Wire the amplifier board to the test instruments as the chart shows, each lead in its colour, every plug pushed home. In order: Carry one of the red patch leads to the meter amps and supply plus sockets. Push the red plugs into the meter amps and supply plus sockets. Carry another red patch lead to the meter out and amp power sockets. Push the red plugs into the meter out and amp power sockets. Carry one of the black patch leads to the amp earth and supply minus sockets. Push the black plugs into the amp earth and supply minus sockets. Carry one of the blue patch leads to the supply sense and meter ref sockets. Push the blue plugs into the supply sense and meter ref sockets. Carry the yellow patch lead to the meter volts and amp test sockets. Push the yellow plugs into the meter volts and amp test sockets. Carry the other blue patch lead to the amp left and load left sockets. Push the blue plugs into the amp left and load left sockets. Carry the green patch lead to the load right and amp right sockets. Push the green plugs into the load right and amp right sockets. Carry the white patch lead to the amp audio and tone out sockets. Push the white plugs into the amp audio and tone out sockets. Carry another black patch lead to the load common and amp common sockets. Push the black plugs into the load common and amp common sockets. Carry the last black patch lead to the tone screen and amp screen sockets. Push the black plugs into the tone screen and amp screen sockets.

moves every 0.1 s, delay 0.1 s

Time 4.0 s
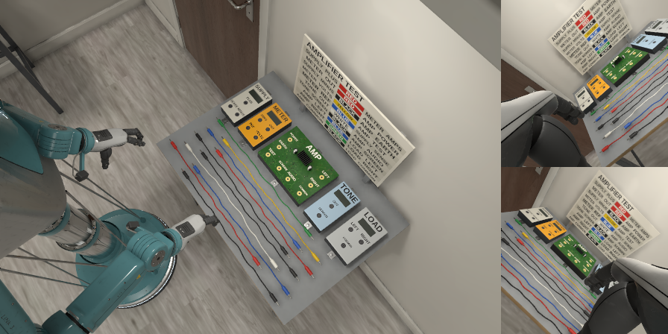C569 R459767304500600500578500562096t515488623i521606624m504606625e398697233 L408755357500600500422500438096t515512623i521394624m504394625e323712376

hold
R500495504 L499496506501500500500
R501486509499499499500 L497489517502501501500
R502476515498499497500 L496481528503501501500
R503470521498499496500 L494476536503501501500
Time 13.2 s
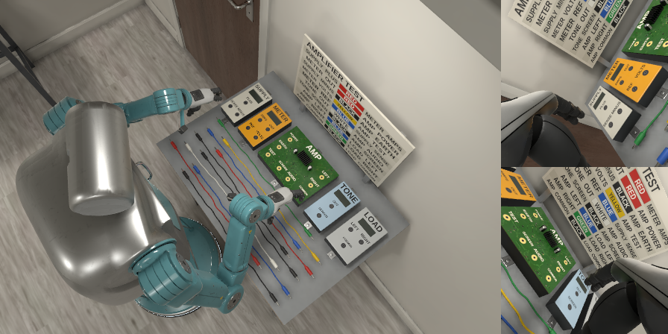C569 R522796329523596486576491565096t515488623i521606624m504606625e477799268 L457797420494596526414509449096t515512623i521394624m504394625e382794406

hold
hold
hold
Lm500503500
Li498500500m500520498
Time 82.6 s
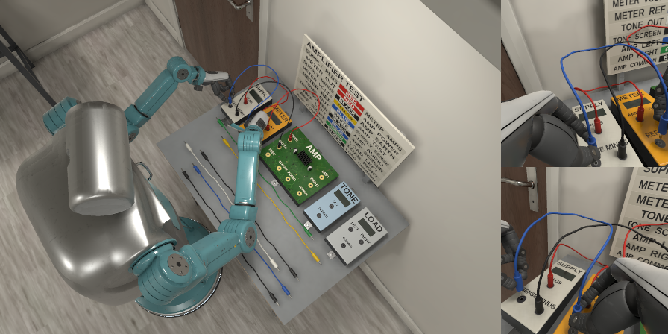C569 R496815414464585540574499568001t516536624i516558626m507545565e487785306 L477816438536585462427500431001t516464624i516442625m506456565e388798397

R498507499 L500507499
R499506500501500499500 L500506499
R499506500 L500506500
R500506500 L500505500
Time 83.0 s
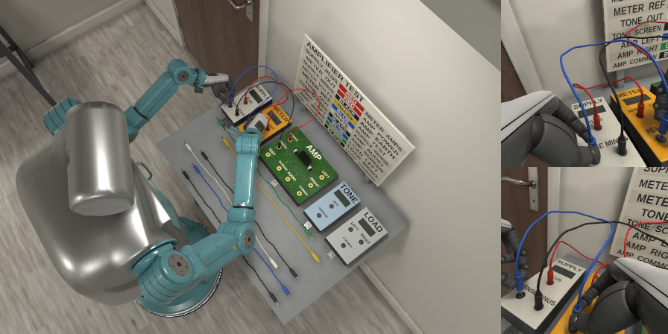C569 R495818413467585541573496568001t516536624i516558626m507545565e486786304 L477818438536585462427501431001t516464624i516442625m506456565e388799397

L500503500
hold
R500501500
hold
Rt500508498i501492498m500499500 L500501500t500493498i500507498
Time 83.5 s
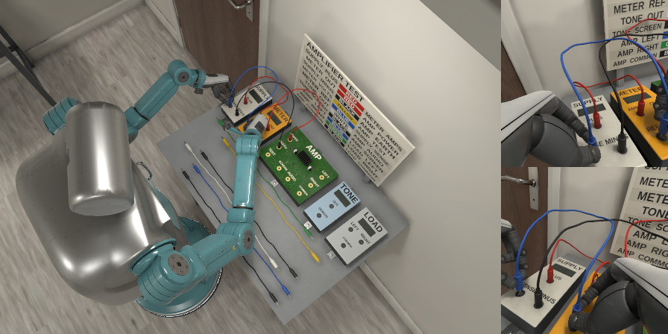C569 R495819413467585541573496568001t516536624i516558626m507545565e486787304 L477819438536585462427501431000t516464624i516442625m506456565e388799396

R500504500t501510497i502490497m500500499 L500504500t500491497i501509497m500500499
R500507500 L500507500i501510497m500499498
R499507500t500512496i502487496 Lt500489496i502512496
R499506500t500514495i502485494m500500499 L500506499t500487495i502514495
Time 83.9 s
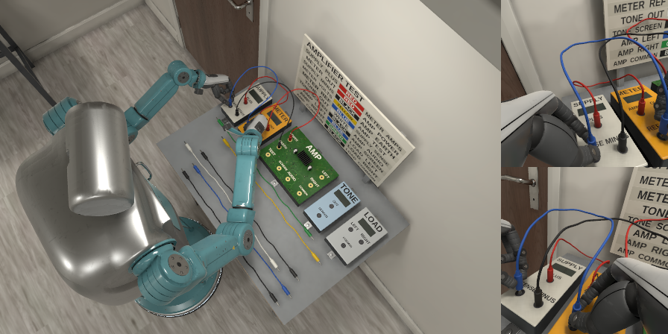C569 R495820413467585542573496568000t517537624i516558626m507545564e485787304 L477820438537585462427501431000t516464624i516442625m506455564e387799396

Rt500516494i502483493 Lt501484495i503516494
R500503500t501518493i503481492 Lt501483494i503518493
Rt501520492i504479492 Lt502481493i504520492
Rt501521492i504478491 Lt502480492i504521491
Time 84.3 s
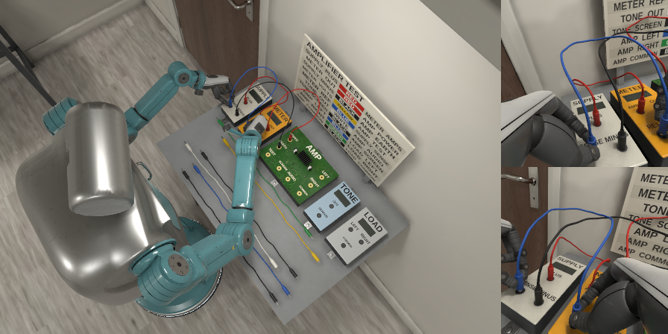C569 R495821413467585542573496568000t516537624i516558626m507545563e485787304 L477821438537585462427501431000t516463624i516443625m506455563e387799396

hold
Rt501521491
L501502500
hold
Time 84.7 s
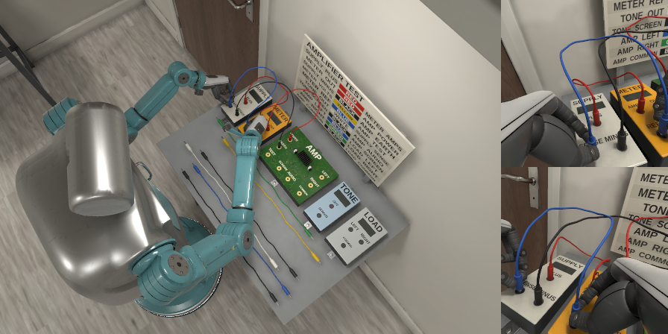C569 R495821413467585542574496568000t516537624i518557626m507545563e485787304 L477821438537585462427501431000t515463624i516443625m506455563e387799396

Rt501513495i501485494 Lt502487495i502514495
R500500500t500503499i500496499 L500501500t500497499i500503499
R500497500499500500500t500499500i500501500 L500497500t500501500i500499500
R500491501498500502500t500499500i500501500 L501490500499500500500t500501500i500499500
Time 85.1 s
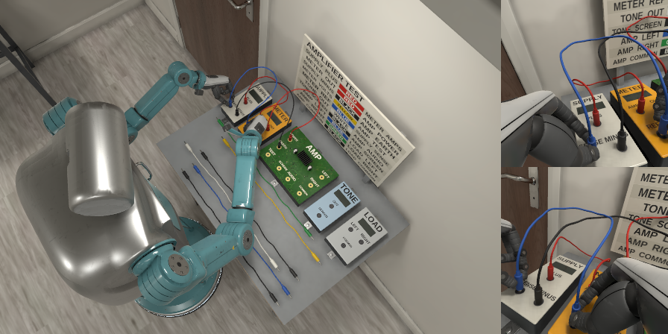C569 R495821413467585541573496568000t516537624i517558626m507545563e485787304 L477821438537585462427501431000t515464624i516442625m506455563e387799396

R500487503498500503500t500499500i500502500 L502486500499500500500t500502500i500499500
R500490502t500498500i500502500 L501490500i500498500
R500497501499500501500t500496500i500504500 L500497500t501502500i500497500
R500500500i499503499m500499504 Lt501502500m500500503
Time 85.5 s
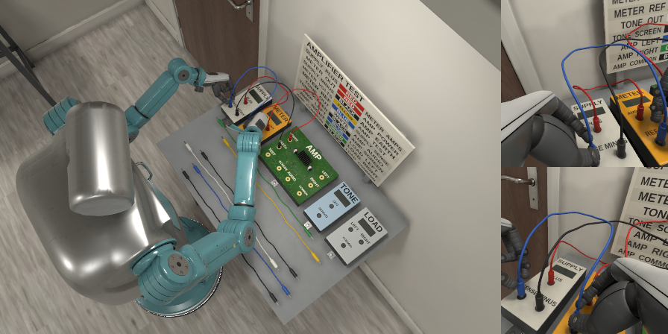C569 R495817414464585539574500568004t516534624i517561626m507545563e486785306 L477817438536585461427500431004t514466624i516440626m506455563e388798397

Rm500500506 Lt501502500m500501507
Rt500504500i499494499m499499510 Lt500497500i500505500m500501510
Ri499496500 Lm500501508
Ri500496500 Li500506500
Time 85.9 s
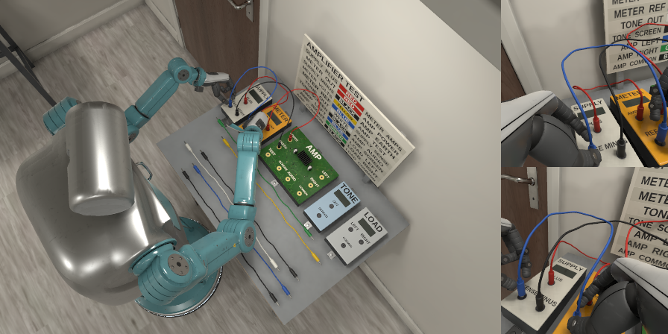C569 R495817414464585539574500568004t516533624i516560625m506544572e486785306 L477817438536585461427500431003t515467624i516440626m506456572e388798397

Rt499504500i500496500 Lt500496501i501506500
Ri500495500 Li501506500
Rt499504500i500495500 Lt500499500i500502499
Rt500501499i500498499 Lt501496498i501505498m500500499
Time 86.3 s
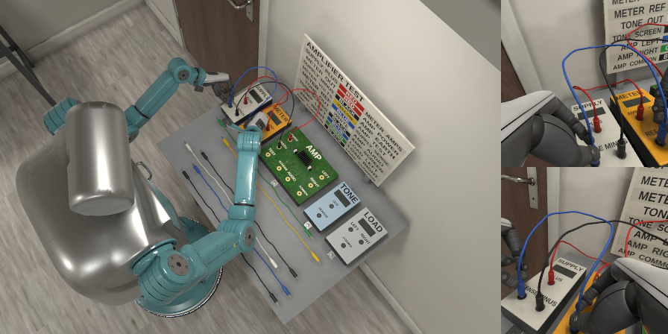C569 R495817414464585539574500568000t515537624i516557626m506543574e486785306 L477817438536585461427500431000t515464625i516445626m506457574e388798397

Rt501505498i501495498m500500499 Lt501489496i502512496m500500497
Rt501511497i502489496m500500497 Lt501488496i502513496
Lm500500497
R500502500m500500497 L500502500t500491498i501510497m500500497
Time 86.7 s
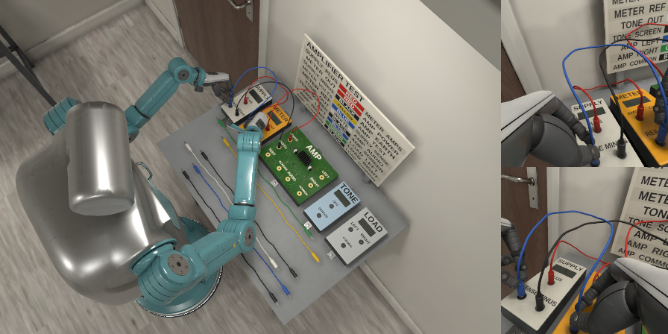C569 R495817414464585539574500568000t515538624i516555625m506544573e486785306 L477817438536585461427500431000t515463624i517447626m506456572e388798397

R501507499m500500497 L500507500t500494499i501506498m500500497
R500512499m500500497 L499512500i501507498m500500497
R500514498m500500497 L498515500t500492498i501507498m500500497
R500515498 L498516500t499489497i501508497m500499498
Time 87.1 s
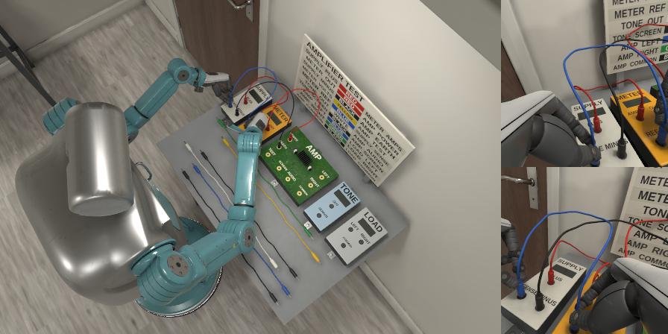C569 R495818414464584540574499568000t516538625i516555625m506544568e486785305 L477817438538584462427501431000t517465625i517449626m507456568e388798397

R501515498t499509497i501491497m500500497 L498515499499500502500t499489497m500499498
R501513497t499507498i501493498 L498511499
hold
R500510498
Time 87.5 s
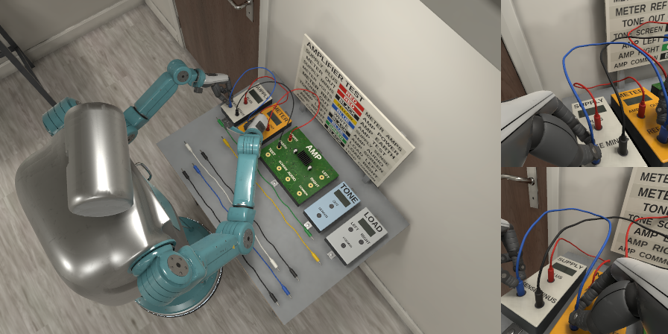C569 R495819413464584540574499568000t517538625i516555626m506544566e486786305 L477819439538584462427501431000t517464625i516447626m507455565e388799397

Lm500500501
hold
R500509499m500500501 L499509499
R500504499t499503499i500497499m500500502 L500504499t499495498i501504499m500501503
R500500500t498497499i499503499m500500505 L501501500t498501499i499496500m500501505
R501500500t498494500i499506500m500500503 L501500500t498504499i499491500m500501507
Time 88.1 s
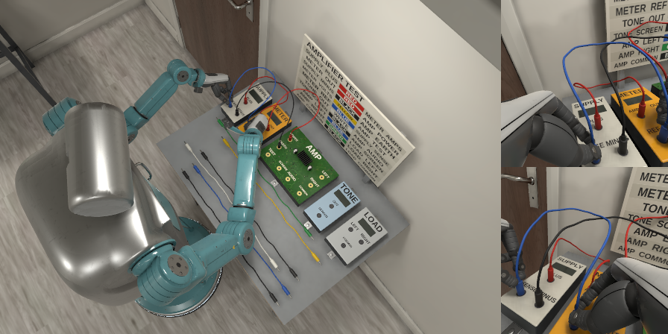C569 R495819413464584540574500568000t517538625i517556626m506544566e486786305 L477819439537584461427501431000t517464625i516447626m506456567e388799397

R501497498t499494500i499506500m500498504 L499498500i499491499
R502490492499500499500t499496500i499505500m500499504 L495491501501500501500t499503500i499492499
R504484485499499497500i500502500e511499486 L491484501503501502500i500497500
R507481474501497494500 L489480497507501503500i500500501
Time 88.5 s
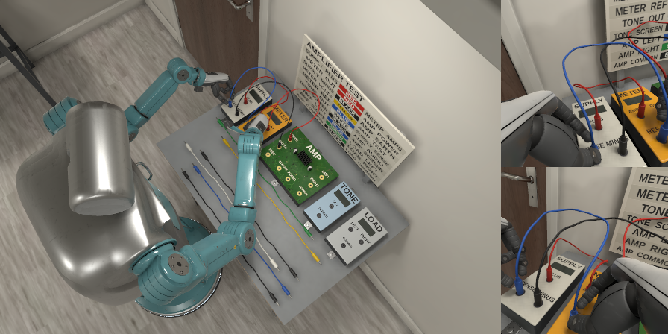C569 R496817412464585538574500568004t515532624i516561625m506542572e487786304 L476817439536585461427500431005t515468624i516439625m507457574e388798397

R510481467503494491500m500501501 L489481492510501503500i500501500
R510485464506490490500m500501501 L491484488512501503500i500501500
R509490465508488489500 L494488487512501503500
R510493465510488489500i499499500 L496492486513501504500t500499500
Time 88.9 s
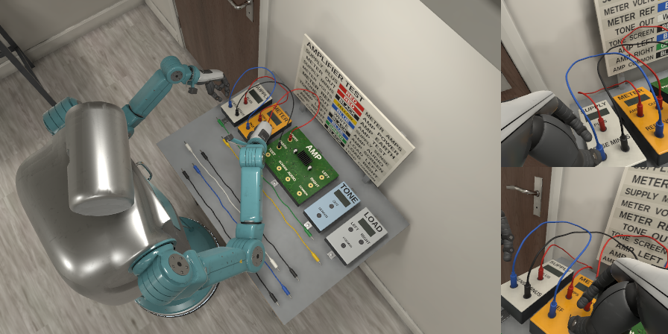C569 R500809399472587540567488573006t515532624i516562626m506543574e494787290 L471809436532591473426506433006t515469624i516438625m507457574e384799397

R511495463510488489500 L497494485514501504500
R513496460509489489500 L498495482515500505500
R515497456508490488500 L499497480516499506500
R517499453506494487500 L500499479516499507500e502505484
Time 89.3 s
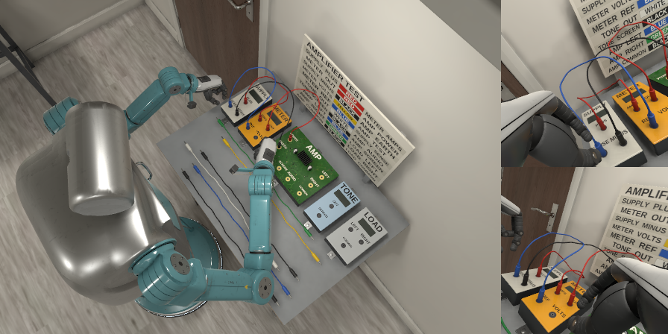C569 R506806381480585549547465581006t515532624i515561626m506544574e500784262 L470806430524597496425516436005t515468624i516438626m507457574e381800393

R518501451503498486500 L502500478516499508500e505504487
R519503452499503486500 L503502478515499509500e505501496
R519504455495507486500 L504504480514498510500e507499503
R518504460492510487500 L504505484512498510500
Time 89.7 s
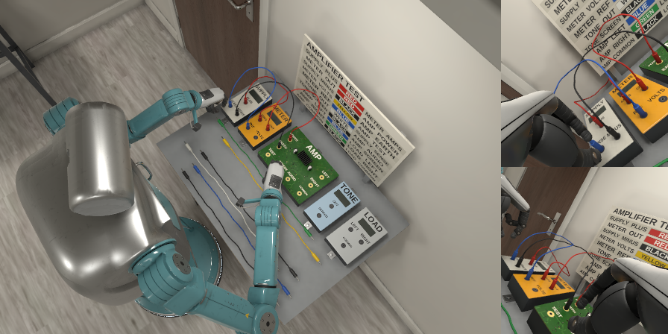C569 R514806362495586551538454580006t515532624i515561626m506544574e500779246 L470806422514598516424521438005t515468624i516438626m507457574e383801389

R517505465490512489500 L504505486510498509500
R515505470489513490500 L504506486508499509500e512498503
R514505473489513491500 L504506488508499509500e512496509
R513506475488512491500 L504506490507499508500e513497504
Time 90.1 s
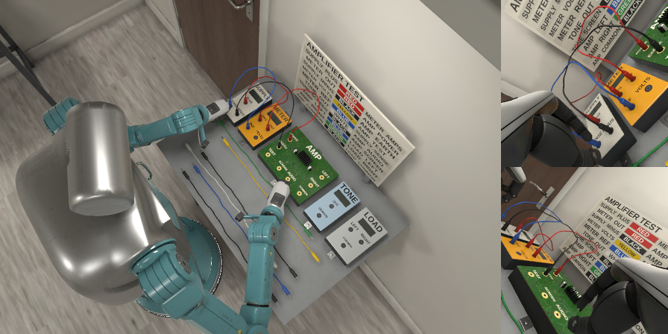C569 R522809345521591536545458579006t515532624i515561626m506544574e493779235 L471809415498594533423520440005t515468624i516438626m507457574e389800391

R513506476487512492500e497502499 L504507490506499508500
R513506478487513492500e499504503 L504507490506499508500
R512506480487512493500e498506506 L504507491506499508500
R512507481486512493500e498507509 L504507492505499508500
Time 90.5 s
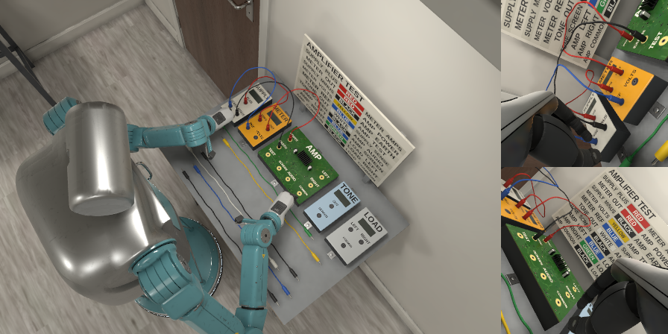C569 R529811334537592514554467577006t515532624i515561626m506544574e491781235 L472811411487590542421516440005t515468624i516438626m507457574e394800389

R512507481485512493500 L504507492505500508500
R512508481485511494500 L504508491505500508500
R512509481485511495500 L504509491506500508500
R512509481485511495500 L504509491506500508500
